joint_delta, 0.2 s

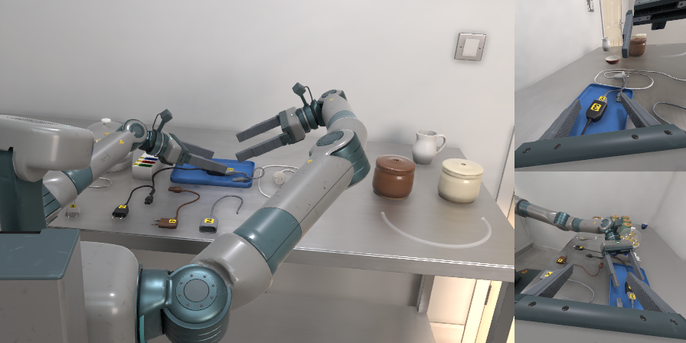R joints -62 136 48 47 2 90 -92, 721 -355 144, 6 89 -46, 100 -7 0, 128. L joints 82 -13 -48 35 -92 50 -42, 839 -292 51, 31 -87 -40, -94 -33 0, 95. Torso joints 462. Camera -668 -240 691, 91 -10 -40, -9 -99 5

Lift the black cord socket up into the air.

L499471512436514482445500
